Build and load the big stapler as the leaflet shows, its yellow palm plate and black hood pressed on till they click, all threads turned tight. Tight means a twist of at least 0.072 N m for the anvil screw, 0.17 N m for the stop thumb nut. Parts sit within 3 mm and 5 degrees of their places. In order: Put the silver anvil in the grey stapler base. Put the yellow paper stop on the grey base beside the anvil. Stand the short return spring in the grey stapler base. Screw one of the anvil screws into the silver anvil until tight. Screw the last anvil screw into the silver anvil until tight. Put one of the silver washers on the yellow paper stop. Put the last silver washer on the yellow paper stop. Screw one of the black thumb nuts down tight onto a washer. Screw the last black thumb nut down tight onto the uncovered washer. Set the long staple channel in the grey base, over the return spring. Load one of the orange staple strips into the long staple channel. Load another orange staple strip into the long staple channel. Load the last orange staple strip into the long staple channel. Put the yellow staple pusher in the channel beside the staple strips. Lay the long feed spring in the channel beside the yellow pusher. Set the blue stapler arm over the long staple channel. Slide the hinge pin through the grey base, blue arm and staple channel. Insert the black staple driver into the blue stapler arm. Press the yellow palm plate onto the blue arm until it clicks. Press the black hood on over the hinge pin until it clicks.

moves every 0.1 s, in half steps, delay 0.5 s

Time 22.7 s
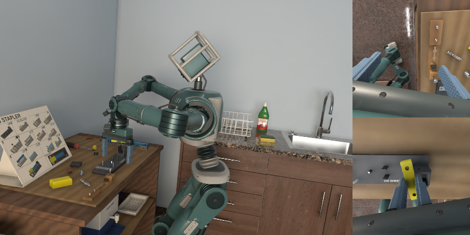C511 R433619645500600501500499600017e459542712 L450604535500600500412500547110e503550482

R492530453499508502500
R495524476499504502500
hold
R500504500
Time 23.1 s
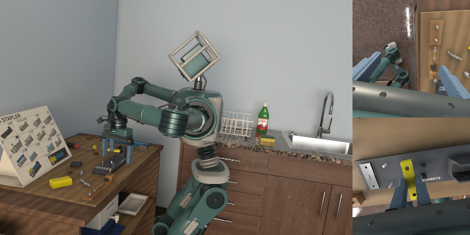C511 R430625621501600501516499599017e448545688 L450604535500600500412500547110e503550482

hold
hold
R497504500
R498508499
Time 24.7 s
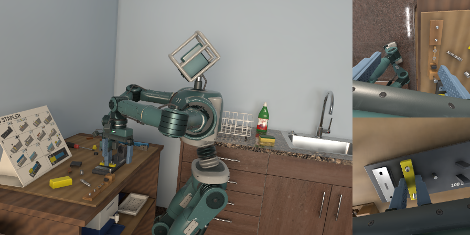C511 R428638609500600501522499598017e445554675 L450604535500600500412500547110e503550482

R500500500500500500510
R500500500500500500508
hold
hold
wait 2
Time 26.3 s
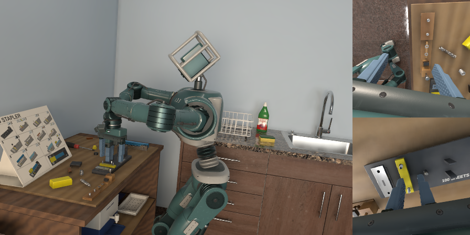C511 R429632613500600501527499596025e446549681 L442607544500600500411500546081e490547487

R525460609498532499500 L429546574e439524584
R525460609500532500500 L431548576
R526460608501532498500 L440550565500498503500
R524462606501530498500 L451546551
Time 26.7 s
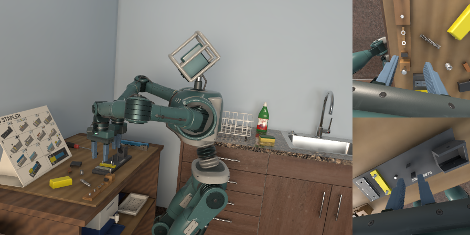C511 R433621634499600500546500589025e454541702 L426615561501600499411501545045e470546503

R524466604501530498500e592518567 L467538533
R523472595501528498500e585522554 L483526517
R516480571501522498500 L494512505
R509490546501514498500
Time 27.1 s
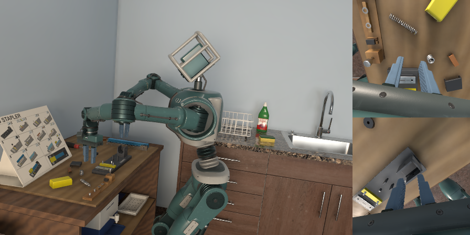C511 R439613657499600500566501575025e470539723 L411625577501600499410501544031e456552521

R504496522 L498502499
R501498508
hold
hold
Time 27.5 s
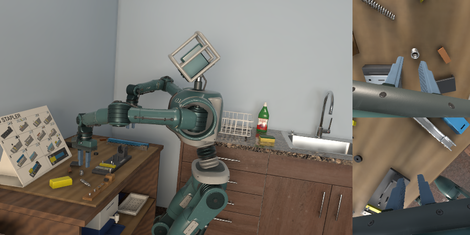C511 R444605679500600499581501558025e490543738 L404634586500600499410501544031e452558532

L497502498
L495508494
L493516493
L491522491
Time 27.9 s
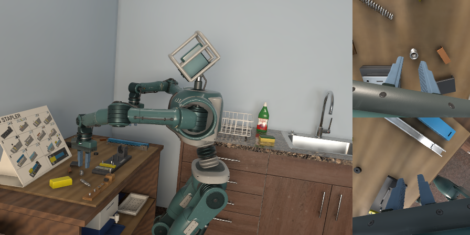C511 R445603685500600500585500553025e495545741 L403634586500600500410500544031e451558532

L494524495
L497524498
L498518499
L500512500
hold
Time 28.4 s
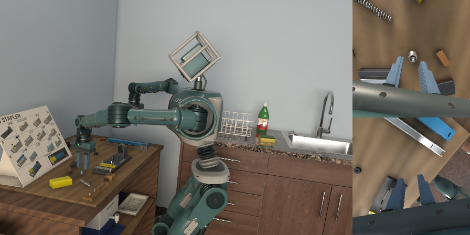C511 R445603685500600500585500553025e495545741 L402636584500600500410500544031e451559533

hold
L500500500500500500470
hold
hold
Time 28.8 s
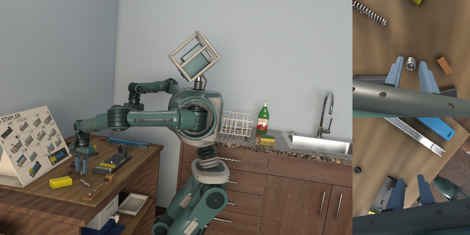C511 R445603685500600500585500553025e495545741 L401641584500600500410500543031e451562533

hold
hold
hold
hold
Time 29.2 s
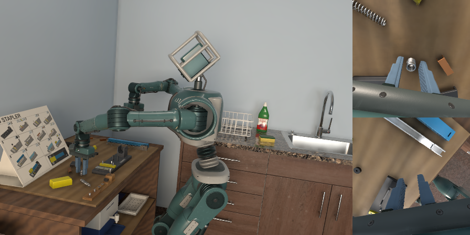C511 R445603685500600500585500553025e495545741 L401641584500600500410500544028e451562533

hold
L504488505
L511476513500498500500
L527460532500494500500
L543452550500490500500
L557450568500486500500
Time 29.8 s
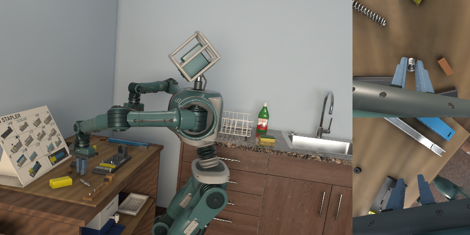C511 R445603685500600500585500553025e495545741 L401641584500600500410500544017e451562533

L567456581500484500500
L573472587500484497500
L573488587500484497500
L564508576501486498500
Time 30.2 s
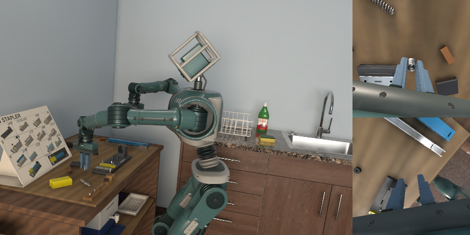C511 R445603685500600500585500553025e495545741 L405635589500600500409500541017e451559533

L553524563502488501500
L535528540500492500500
L518524520
L505512506
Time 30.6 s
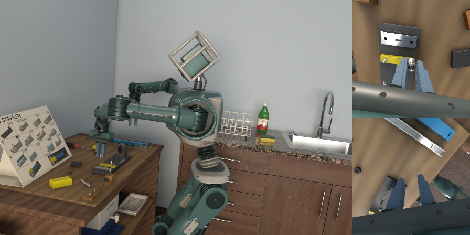C511 R445603685500600500585500553025e495545741 L420627607500600500404500530017e450553539

hold
L500500500
hold
hold
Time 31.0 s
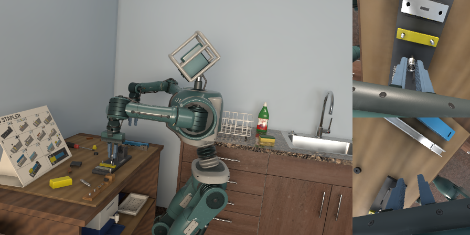C511 R445603685500600500585500553025e495545741 L430632619500600500403500522017e448555549

L496502499
L494504498
L495508496
L495512496e501496498
L497516498e500498503
L499516502e500508500
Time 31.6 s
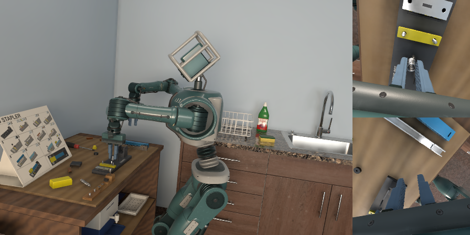C511 R445603685500600500585500553025e495545741 L430633619500600500403500522017e448555550

L500512500
L500508500500500503500
hold
L500502500500500500500
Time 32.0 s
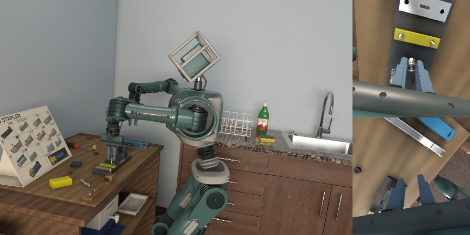C511 R445603685500600500585500553025e495546741 L429635618500600500403500522017e448556550

R500500500
hold
L500500500500500500510
L500500500500500500508
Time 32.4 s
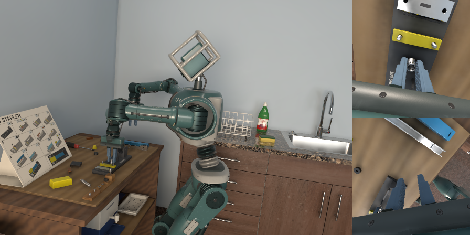C511 R445603685500600500585500553025e495545741 L429637618499600500403499523017e448557550

hold
hold
hold
hold
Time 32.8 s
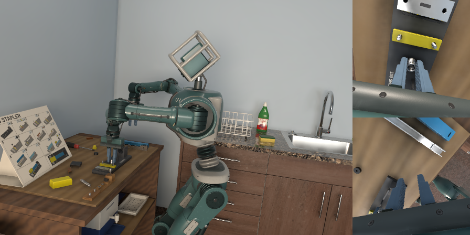C511 R445603685500600500585500553025e495545741 L429637618499600500403499522017e448557550

L501488498
L501476496500496500500
L500464480500488500500
L499456457500476500497
L499460426500458500500
L501470402498446499500
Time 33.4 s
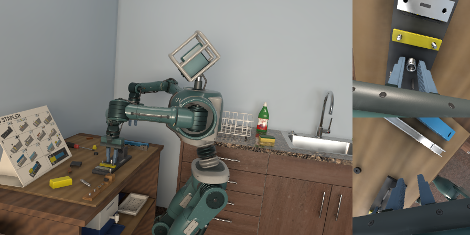C511 R445603685500600500585500553025e495545741 L429637618499600500403499523025e448557550

L502478391498438499500
L502482388501434498500
L502486385501434498500e549484402
L500490384498434499500e552482414
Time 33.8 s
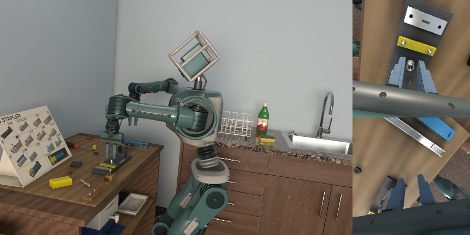C511 R445603685500600500585500553025e495545741 L429629612499600500400499509022e449553545

L500498384498434499497
L500508387500434500500
L500518387500436500500
L499526388498436499500
